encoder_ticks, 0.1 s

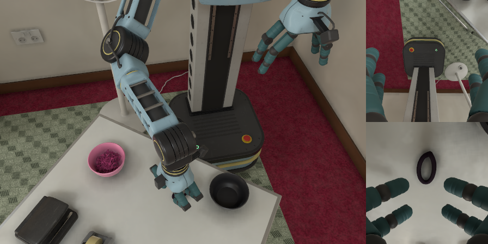R joints 46 32 -40 68 -132 94 170, 555 -293 41, 0 1 -100, 88 47 0, 35, tips 19 -26 111, 19 25 111, -19 25 111, -19 -25 110. L joints 110 9 -88 80 -72 98 -17, 443 -29 339, 0 0 -100, 0 -100 0, 112, tips 19 66 131, 19 -66 131, -19 -66 131, -19 66 131. Torso joints 625. Camera 881 -346 767, -59 12 -80, 19 98 1
2568,2412,1596,2819,550,3116,3978,35,19,-26,111,19,25,111,-19,25,111,-19,-25,110,3296,2148,1048,2960,1233,3165,1856,112,19,66,131,19,-66,131,-19,-66,131,-19,66,131,625

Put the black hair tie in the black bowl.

2555,2393,1583,2758,537,3055,3954,36,19,-26,111,19,26,111,-19,26,111,-19,-26,110,3296,2148,1048,2960,1234,3165,1856,112,19,66,131,19,-66,131,-19,-66,131,-19,66,131,625
